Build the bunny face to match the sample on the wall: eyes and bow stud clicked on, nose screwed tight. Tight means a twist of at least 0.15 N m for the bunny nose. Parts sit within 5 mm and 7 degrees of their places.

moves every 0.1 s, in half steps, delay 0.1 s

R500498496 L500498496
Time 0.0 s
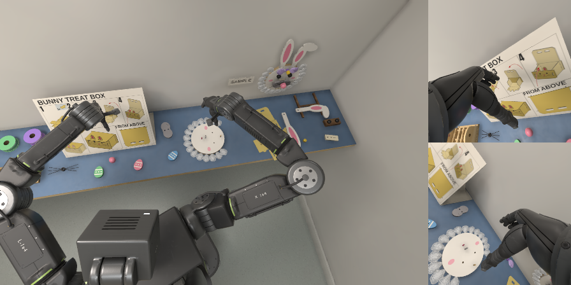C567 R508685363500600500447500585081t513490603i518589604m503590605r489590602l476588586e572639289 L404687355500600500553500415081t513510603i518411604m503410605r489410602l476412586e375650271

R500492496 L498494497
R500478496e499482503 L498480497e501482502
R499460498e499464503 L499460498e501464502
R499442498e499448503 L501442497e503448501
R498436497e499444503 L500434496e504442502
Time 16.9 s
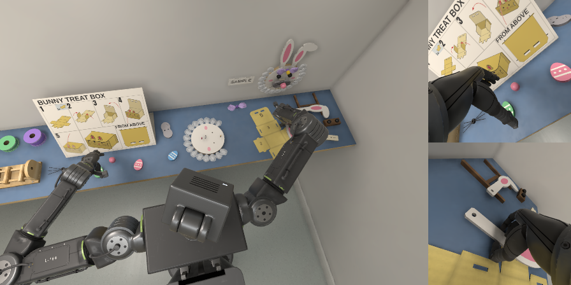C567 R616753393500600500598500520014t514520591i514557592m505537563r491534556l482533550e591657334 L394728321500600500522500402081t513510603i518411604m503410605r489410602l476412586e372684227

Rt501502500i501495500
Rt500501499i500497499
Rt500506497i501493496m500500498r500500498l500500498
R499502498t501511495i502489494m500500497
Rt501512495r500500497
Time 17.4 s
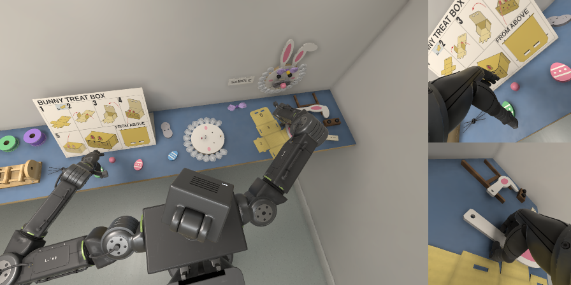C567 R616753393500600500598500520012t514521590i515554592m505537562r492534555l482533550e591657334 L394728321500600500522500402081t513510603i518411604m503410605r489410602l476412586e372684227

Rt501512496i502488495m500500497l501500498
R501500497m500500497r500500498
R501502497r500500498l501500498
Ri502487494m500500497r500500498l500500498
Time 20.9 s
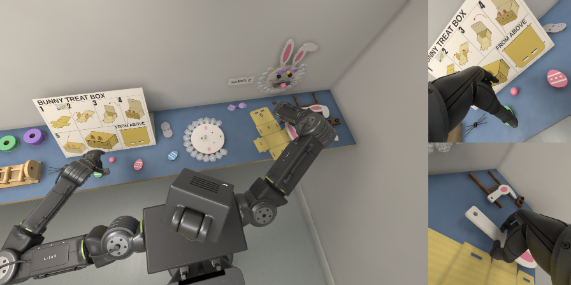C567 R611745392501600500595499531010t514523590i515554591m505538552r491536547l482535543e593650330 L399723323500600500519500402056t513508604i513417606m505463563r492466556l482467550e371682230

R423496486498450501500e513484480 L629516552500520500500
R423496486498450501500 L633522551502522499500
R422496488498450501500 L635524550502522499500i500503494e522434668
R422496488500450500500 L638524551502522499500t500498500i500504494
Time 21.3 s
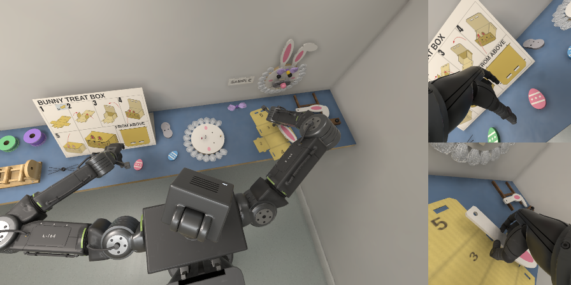C567 R599744390501600499583499555010t514523590i515554591m505538552r491536547l482535543e594646327 L418725332499600500509500400050t513504605i513420604m505463563r492466556l482467550e368672250

R422496485500448500500 L636524552502522499500t500498499i500504494
R422496485500448500500 L638524551501522497500t500498497i500504494
R422496485500448500500 L638524551501522497500t500497495i500504494e574480654
R422496485499450498500 L638524551501522497500t500496494i500505494e585490645
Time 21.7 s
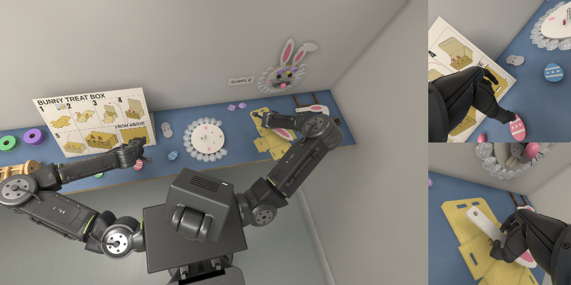C567 R587744388502600500565499576010t514523590i515554591m505538552r491536547l482535543e594644325 L439729341499600500497500400044t513501604i513427597m505463563r492466556l482467550e374664277

R422494485499450498500 L636524552502522499500t500496494i500504496e596496636
R422496485497450499500 L637524554502522499500t500496494i500505498e600506624
R422494485498450501500 L637522554502522499500t499496494i500504499e607512612
R422496485500448500500 L636522552502522499500t499496495i500505500e612516600
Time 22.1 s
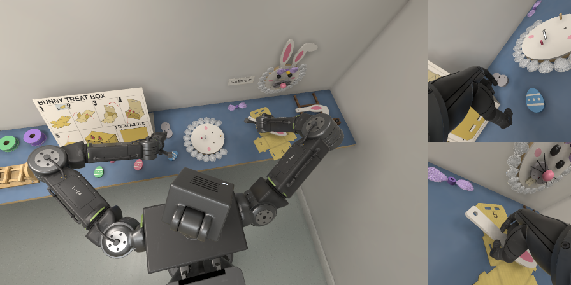C567 R575744386503600499543499590010t514523590i515554591m505538552r491536547l482535543e594643325 L459733350499600500486499401035t513496596i513432592m505463563r492466556l482467550e387662299

R421494486500448500500 L636522552502520499500t500496496i500505500e612522588
R422496485500448500500 L633522551502520499500t501495497i501505500e611524577
R422496485500450500500e500510504 L628524550501520497500t501495498i501505500e611526565
R422500485500450500500e501514506 L609528543501518497500t500496499i500505500e597528550
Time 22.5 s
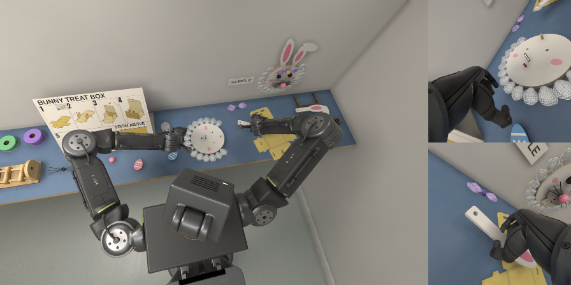C567 R562743384504600500513499599010t514523590i515554591m505538552r491536547l482535543e593642326 L483737360499600499474499404026t513489591i514439591m505463563r492466556l482467550e409665317

R425504485500452500500 L587532533503514498500t500495500i500505500
R436516488500460500500 L555524520503510498500t500495500i500505500
R450526491500468500500 L528514511t501496500i501505500
R470526493 Lt501496500i501505500
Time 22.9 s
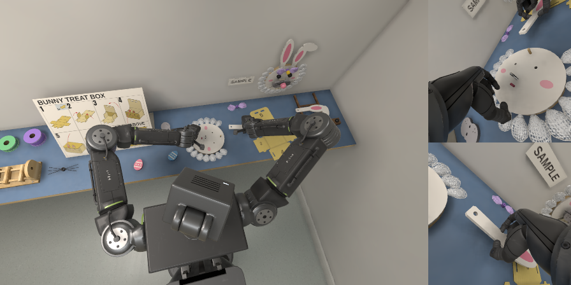C567 R553745382504600501492499600010t514523590i515554591m505538552r491536547l482535543e593644327 L494741364499600500468499405018t513484591i514444592m505463562r492466556l482467550e417669321

Lt501496500i501505500
Lt500495500i500505500
R496500498501498502500 Lt500495500i500505500
Lt500495500i500505500
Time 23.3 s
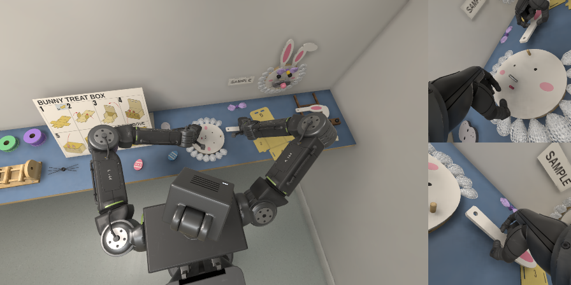C567 R550748381504600501486500599010t514523590i515554591m505538552r491536547l482535543e592647329 L494741365500600500467500406010t514479591i515450592m505463562r492466556l482467550e419670322

Lt501496500i501505500
Lt501496500i501505500
Lt500496500i500505500
L496498498t500496499i500503499
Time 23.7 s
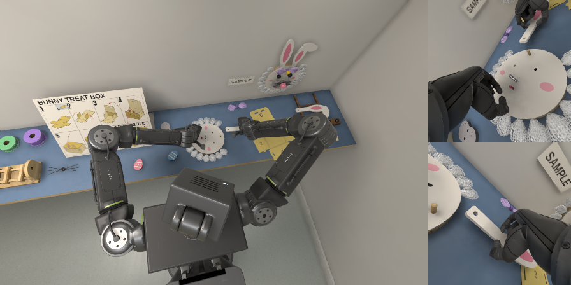C567 R550748382503600501485499599010t514523590i515554591m505538552r491536547l482535543e593647329 L494741365500600500467500406002t515474591i516455592m505463562r492466556l482467550e418670322

L495498496t500495499
Lt500495500
Lt500495500
Lt500496500
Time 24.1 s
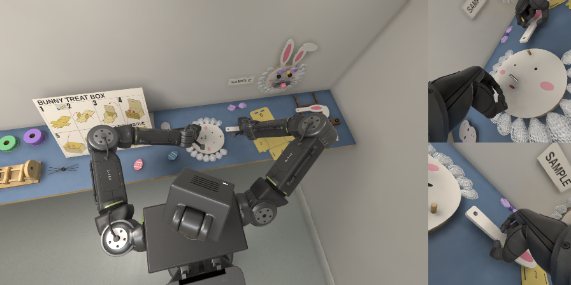C567 R550748382503600501485499599010t514523590i515554591m505538552r491536547l482535543e593647329 L494741364500600500467500406000t515469590i516457591m505463562r492466556l482467550e418670322

Lt500495500
Lt500500499
Lt500498499i500503499m500500499r500500498l500500499
R496502498 L499502498t501498498i501504498m500500497l500500498
R492508495 L499510498t501494496i501507496r500500497
R490514495500502500500 L499520498t501498499i501502499m500500497l501500498
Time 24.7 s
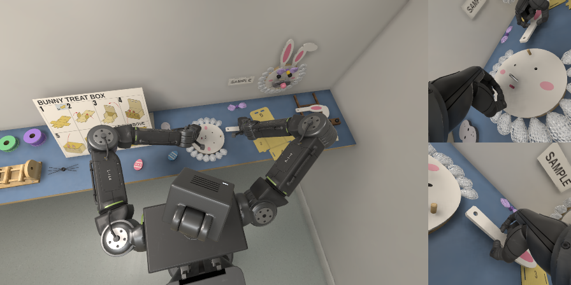C567 R550748382503600501485499599010t514523590i515554591m505538552r491536547l482535543e593647329 L494741364500600500467500406000t514467590i516458591m505463561r492466555l482467550e418670322

R489520493 L499528498500498500500t500498499m500500497r500500498l501500498
R491524494 L497532499r500500498
R494522494502502499500 L498534497i499502499r500499498l500500498
R497516495 L498532497l500499499
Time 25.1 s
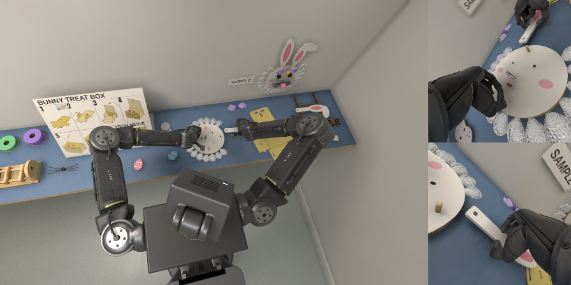C567 R548751381503600501486499599010t514523590i515554591m505538552r491536547l482535543e592650330 L494745365500600500468500405000t514467590i517458591m505463558r492466552l483467547e419672322

L498526497
L498518497
hold
R499500498 Lt502489494i502509494
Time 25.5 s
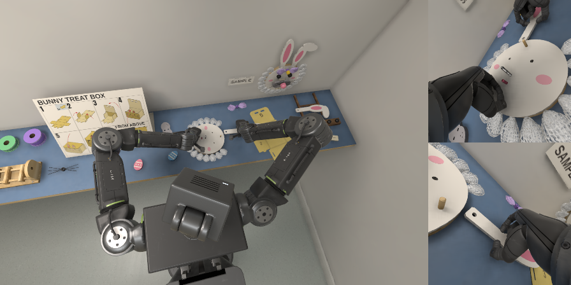C567 R548753381503600502487499599010t514523590i515554591m505538552r491536547l482535543e592652331 L494749365500600500468500405000t514467590i516458590m505463557r492465551l482466546e419675322

Lt504481488i504516488
Lt505477483i505520483m500500498r500499498l500500498
hold
L496510498498500501500m500500498
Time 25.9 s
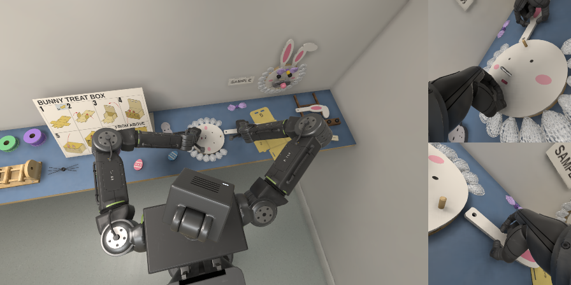C567 R548753381503600502487499599010t514523590i515554591m505538552r491536547l482535543e592652331 L494749365500600501468501405000t514466589i516458590m505463556r492465550l482466545e419676322

Lm500500498r499499498l500499498
hold
Lm500499498
R496498500 Lr500500499
R491498501
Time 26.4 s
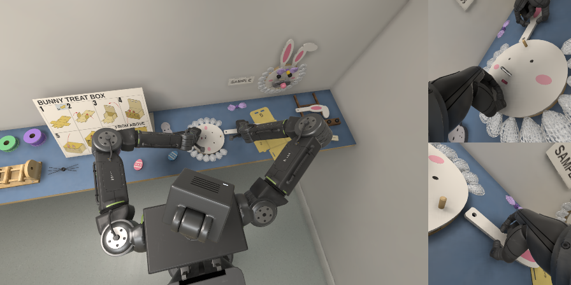C567 R548753381503600502487499599010t514523590i515554591m505538552r491536547l482535543e592652331 L494749365500600500468500405000t514466590i516458590m505463554r491464548l482465543e419676322

R487496498500502500500
R485498498
R483498496
R482498497
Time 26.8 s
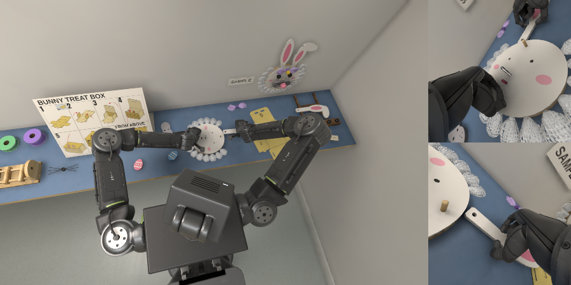C567 R547753381503600502487499599010t514523590i515554591m505538552r491536547l482535543e591652332 L494749365500600500468500405000t514466590i516458590m505462553r491464547l482465543e419676322

R482498497
R483498496
R483498496
R483498496
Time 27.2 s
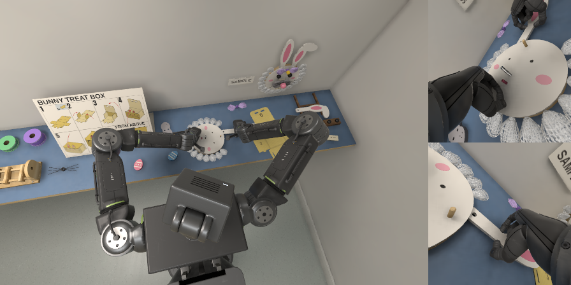C567 R544753380503600502488499599010t514523590i515554591m505538552r491536547l482535543e590652333 L494749365500600500468500405000t514466590i516458590m505462553r491464547l482465543e419676322

R483498496
R483498496
R483498496
R483498496
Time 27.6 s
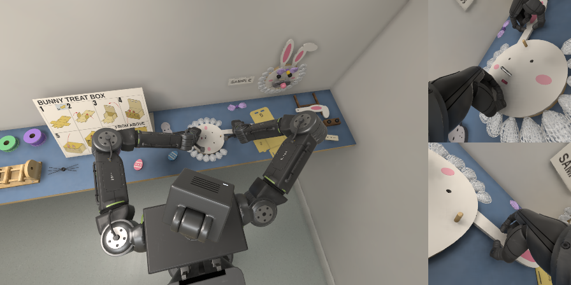C567 R542753380503600502488499599010t514523590i515554591m505538552r491536547l482535543e588652334 L494749365500600500468500405000t514466590i516458590m505462553r491464547l482465543e419676322

R483498496
R482498497
R482498497
R483498499
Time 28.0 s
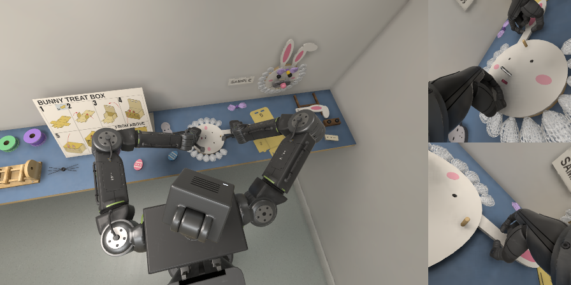C567 R540753379503600502488499599010t514523590i515554591m505538552r491536547l482535543e587653335 L494749365500600500468500405000t514466590i516458590m505462553r491464547l482465543e419676322

R485500498
R485500498e483496511
R483500496
R483498496
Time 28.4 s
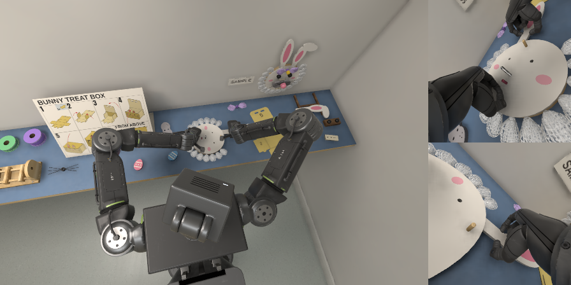C567 R537753379503600502488499599010t514523590i515554591m505538552r491536547l482535543e585653336 L494749365500600500468500405000t514466590i516458590m505462553r491464547l482465543e419676322

R483498496
R483498496
R483498496
R483498496
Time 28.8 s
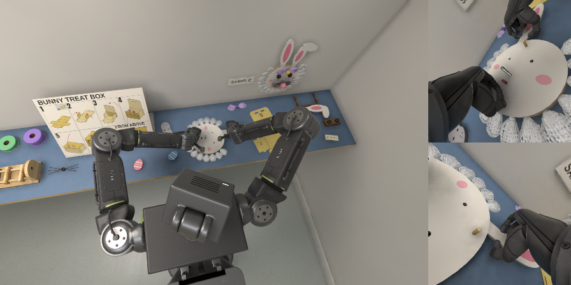C567 R535753379503600502488499599010t514523590i515554591m505538552r491536547l482535543e582652338 L494749365500600500468500405000t514466590i516458590m505462553r491464547l482465543e419675322

R483498496
R483500496e494510506
R482500497e500512504
R482500497e500516504
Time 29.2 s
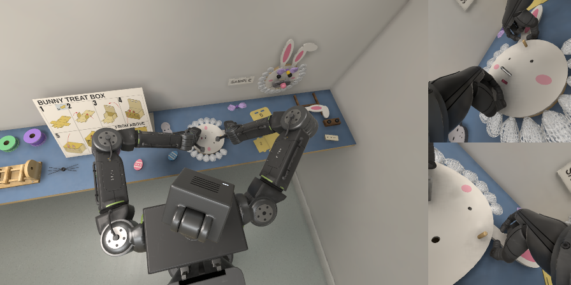C567 R532752378503600502488499599010t514523590i515554591m505538552r491536547l482535543e581652338 L494749365500600500468500405000t514466590i516458590m505462553r491464547l482465543e419675322

R483498496e496512505
R483498496e496508505
R486500497
hold
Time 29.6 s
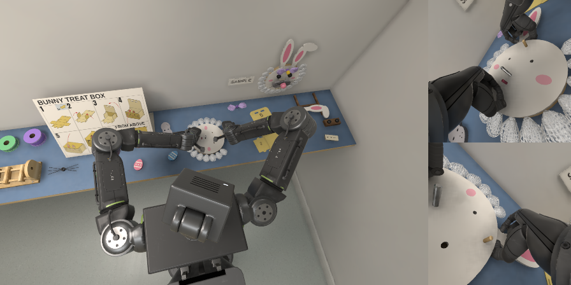C567 R530752378503600502488499599010t514523590i515554591m505538552r491536547l482535543e581654339 L494749365500600500468500405000t514466590i516458590m505462553r491464547l482465543e419675322

hold
R499498498 L499500498500500500500
hold
hold
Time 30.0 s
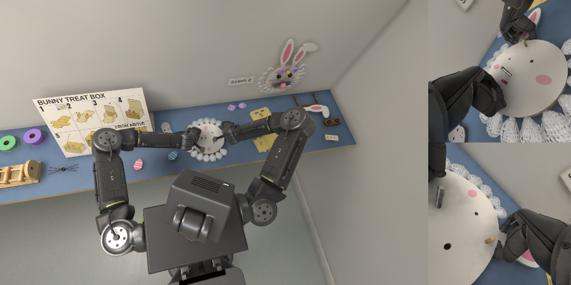C567 R530753378503600502488499599010t513523590i515554592m505538552r491536547l482535543e581655339 L494749365500600500468500405000t514466590i516458591m505462553r491464547l482465543e419675322

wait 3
Rt502510496i502489495
R497500499t501504498i501495498 Lt504479484i504518484m500499499r500499499l500500499
Rt500499500i500500501 Lt503484488i504514488m500499498r500499498
Ri500501500 Lt502488492i503510492l500499498
Rt500498500i500501500 Lt501494496i501505496m500499498r500499498
Rt500497500i500502499 Lt501499499i501500499m500499498l500499499
Rt500495500i500504499 L497500499t500500499m500501501r500500501l500501501
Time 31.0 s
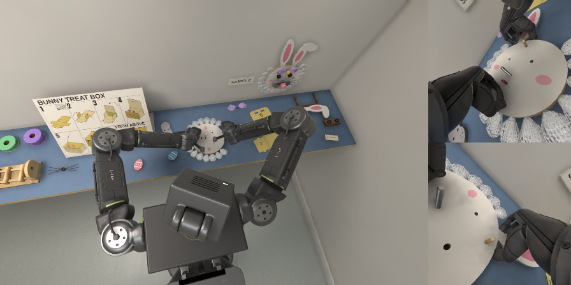C567 R529753378503600502487499599013t513522590i514556592m505538552r491536547l482535543e581654339 L494749365500600500468500405000t514466590i516458591m505461550r492463545l481464541e419675322

R499498498t500494500i499506499m500499504r500500501l500499501 Lt502491494i502508494m500502504r500501503l501502503
R498490497t501495500i499504500m500498506r500498505l500498504 Lt503483488i503515488
R498480497t501496500m500499506r500499504l500499503 Lt505478483i505519483l501500502
R498466497m500500505r500499506l501499505 Lt505478484i505519484m500499500l500499500
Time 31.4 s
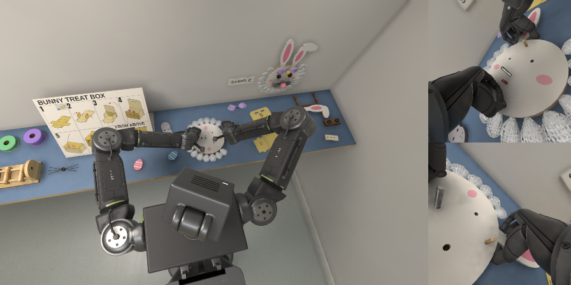C567 R529752378503600502487499599020t512516590i514561591m505537555r491535548l481534544e581654339 L494749365500600500468500405000t514466589i516458590m505463553r492464547l482466543e419675322

R498454497t502499500m500501504 Lr500500499
R498440497t502500500m500500503r500499504l501499503
R499430498t501502500m500500502r500500502e516460473 Li505520483
R499422498t500503500l500500501e525464468 Lt505478483
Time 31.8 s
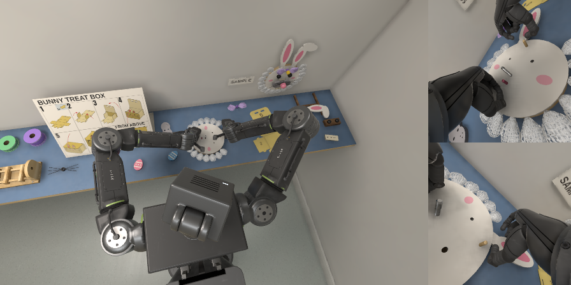C567 R529746378503600502487499599022t514514590i514561592m505537561r491534554l482533549e582650337 L494749365500600500468500405000t514465590i516458591m505462553r492464547l482465543e419675322

R499420498r500500501l500500501 Lt504480484i505518484m500500498r500499499l500500499
R499438498 Lt503484488i504514488r500499498l500499498
Lt502489492i503510492
Lt501494496i501506496m500499498r499499498
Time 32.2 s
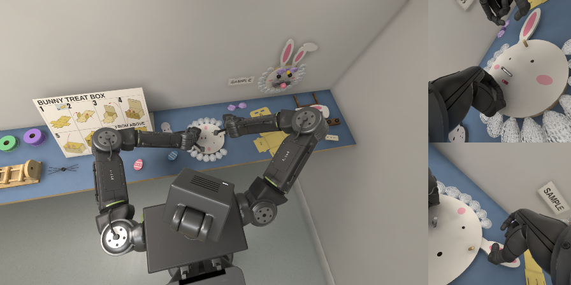C567 R529734378503600502488499599020t514517590i514561592m505536562r491534555l482533550e586643331 L494749365500600500468500405000t514465590i516458591m505462552r492463546l481464542e419675322

Lt501500499i501500499l500499499
Lt500501499m500500501r500500501l500501501
Lt501496498i500503498m500502504r500501503l501502503
R498496497 Lt503486491i502512491m500502505r500501504l501502504
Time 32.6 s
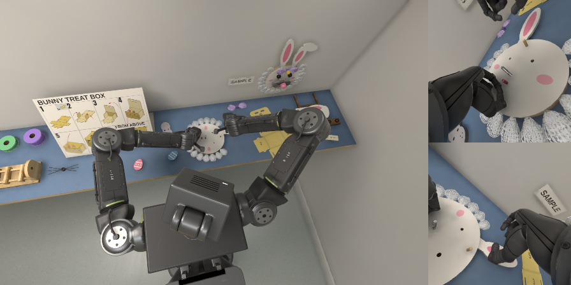C567 R529733378503600502487499599020t514517590i514561592m505536562r491534555l482533550e586643331 L494749365500600500468500405000t514466589i517457590m505461550r491463545l481464541e419675322

R498488497e497490502 L499488498t505479484i504519484m500501503r500501502l501501502e500490500
R498472497e497474502 L499472498t505479484i504519484m500499500e500474500
R499452498e498456501 L499452498t505479484m500499499r500500499l500499499e500456500
R499440498e498444501 L498440497i505519483m500500498e500444500
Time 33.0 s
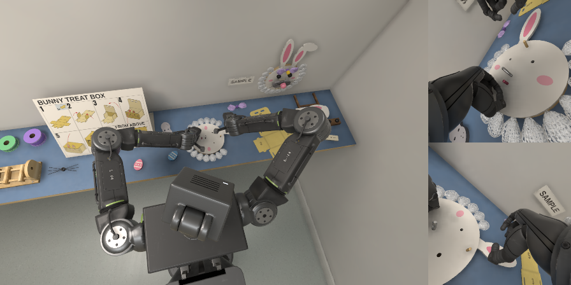C567 R529732378503600502488499599020t514517590i514561592m505536562r491534555l482533550e586642331 L494748365500600500468500405000t514465589i516458590m505463555r492464548l482466544e419674322

R499436498e498440501 L498436497t505478483m500500499r500499499e500440500
R498444497e496444505 L498444497i505520482l500500499e501444502
R498462497e496460505 L499462498t505480485i505518484m500499499r500499498l500500499e503460501
L499480498t504485488i504514488m500500498l500499498
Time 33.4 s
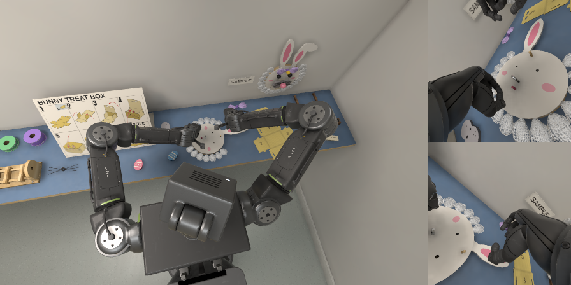C567 R529722378503600502488499599020t514517590i514561592m505536562r491534555l482533550e586631331 L494738365500600500468500405000t514465590i516458591m505462553r492464547l481465543e419663322

R499492498 Lt503489492i503510492m500499498r500499498
Lt502494496i502505496m500499498r500499498
Lt501500499i501500499m500499498l500499499
Lt501501499i501499500m500501501r500500501l501501501
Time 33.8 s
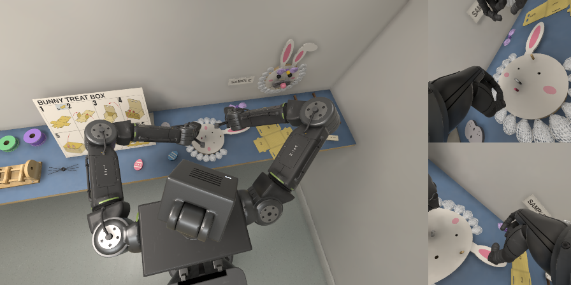C567 R529720378503600502487499599020t514517590i514561592m505536562r491534555l482533550e586630331 L494736365500600500468500405000t513465590i516458591m505461551r492463545l481464541e419662322

Lm500502504r500501503l501502503
Lm500502505r500502504
R502496499 Lt501498499i500502499m500501505r500502504l501501503
R515492505502502496500 Lt502489494i502510493
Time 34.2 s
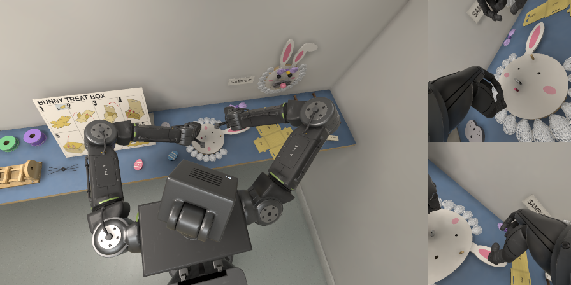C567 R529720378503600502488499599020t514517590i514561592m505536562r491534555l482533550e586630331 L494736365500600500468500405000t514467589i517457591m505463554r492465548l482466544e419662322

R535482514504506495500 Lt504481487i504516486m500500501r500500501
R560472524506510491500 Lt504482487i504516486m500500498r500499498l500500498
R589458534509514488500e531478462 Lt503486491i504513490
R619448539512518485500e541476449 Lt502490494i503509494m500500498
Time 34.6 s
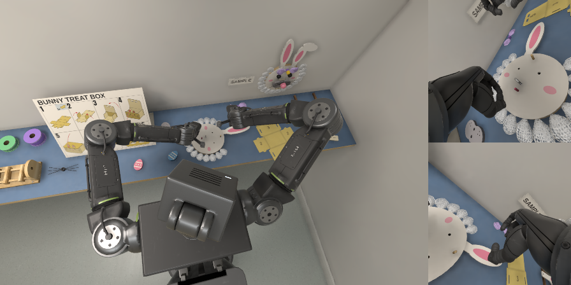C567 R534718380505600503490497599020t514517590i514561592m505536562r491534555l482533550e588629329 L494736365500600500468500405000t514466589i516457590m505463556r492465550l482466545e419662322

R645436540513522483500e549472434 Lt502495497i502504497m500500498r499499498l500499498
R667430533511526484500e557478422 Lt501500500i501500500m500500498
R684428522509528485500e563486412 Lm500499499l500499500
R695432511509530488500 Lm500500502r500501501l500501502
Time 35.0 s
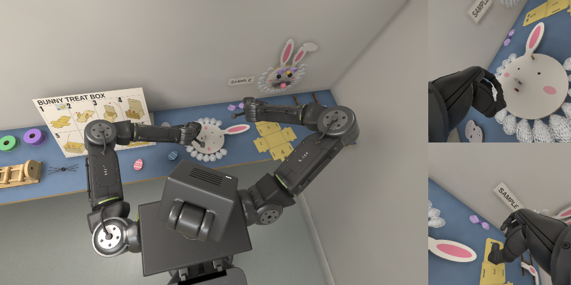C567 R558708388514599509501491600019t514517590i514561592m505536562r491534555l482533550e599625316 L494736365500600500468500405000t514466589i518457590m506463553r491464547l482465542e419662322

R697444495505530492500 Lm500500503r500501503l501501503
R692460479501530497500e570530400 Lt500498499i500502499m500500503l501501503
R678482467497526502500e567548404 Lt502489494i502510493m500500502r500501502
R656506459494520506500e564568413 Lt503482488i503516487
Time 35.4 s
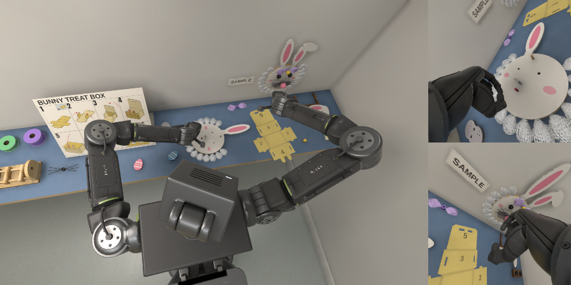C567 R585700389519598509515488598019t514517590i514561592m505536562r491534555l482533550e608626303 L494736365500600500468500405000t514467589i517457591m505463555r491465549l482466544e419662322

R627530459493512511500e558584426 Lt503487492i503512491m500500498r500499498l500500498
R594552462491504515500e551596442 Lt502493496i502506496r500499498
R559566473490494518500e542604462 Lt501499499i501502499
R525574487488486519500e533610484 Lt501501500i501499500m500500498r500499498l500499499
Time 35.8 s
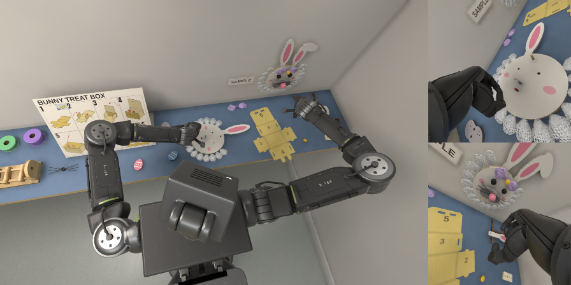C567 R608704383512599504524493597019t514517590i514561592m505536562r491534555l482533550e620641289 L494736365500600500468500405000t514465589i516458590m506463554r491464548l482466543e419662322

R493576504490478518500e522610505 Lt501501500m500499500r500500499l500499500
R468570517493472516500e513600520 Lm500500501r500501501l500500501
R450560529496466512500e504584533 Lt500499499i500501499m500500503r500501503l501501502
R438548536496464509500e496568543 Lt502490494i502509493m500501503l501501502
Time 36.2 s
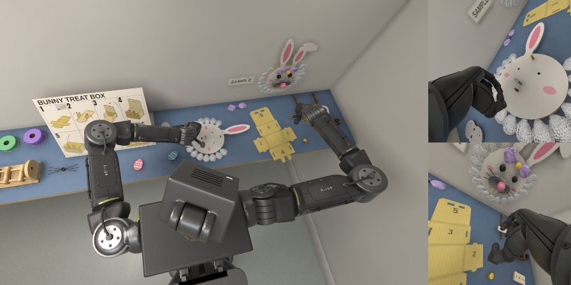C567 R609715383503600500515500599019t514517590i514561592m505536562r491534555l482533550e622653288 L494736365500600500468500405000t514467589i517456591m506462554r491464548l482465543e419662322

R433534539499464506500e488556550 Lt504482487i504516486m500500501r500500501
R433524539500466504500e488546550 Lm500500498r500499498l500499499
R439514538503468501500e488536545 Lt503487491i504512491l500500498
R446506534504470500500e489528542 Lt502491495i503509495m500500498l500500498
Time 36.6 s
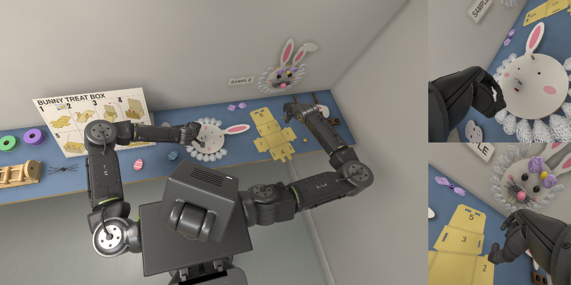C567 R599722389499600498496502600019t514517590i514561592m505536562r491534555l482533550e621663295 L494736365500600500468500405000t514466588i516457590m506463555r492465550l482466545e419662322

R454500529503476498500e490520537 Lt501496498i502504498m500500498r500499498l500499498
R464496522503480498500 Lt500502501i501499501m500500498l500499498
R475496513 Lm500499499r500500499l500499500
R485496507502492499500e497502514 Lm500500502r500501501l500500502
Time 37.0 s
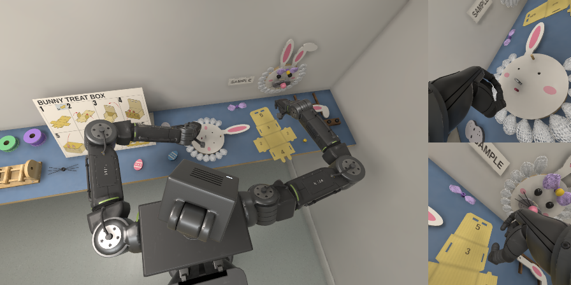C567 R591723394500600499480501598019t514517590i514561592m505536562r491534555l482533550e619667301 L494736365500600500468500405000t514466589i518457590m506463552r492463547l482465542e419662322

Re498496508 Lt501498499i500502499m500500504r500501503l501501503
Lt502489493i502510493r500501503l501501503
Lt504481486i504516485m500500501r500500501l501501501
R498498497 Lt504483488i504514487m500500498r500499498l500499498
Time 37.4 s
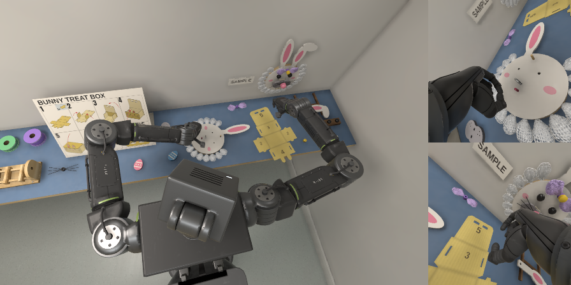C567 R590722395500600500478500598019t514517590i514561592m505536562r491534555l482533550e619666302 L494736365500600500468500405000t514466588i516458590m506463556r492465550l482466545e419662322

Lt503488492i504511491l500500498
Lt502493495i503506495m500500498
Lt501498499i502502499m500500498r500499498l500499498 B499496500
Lt501502501i501498501m500500498l500499499 B496487500
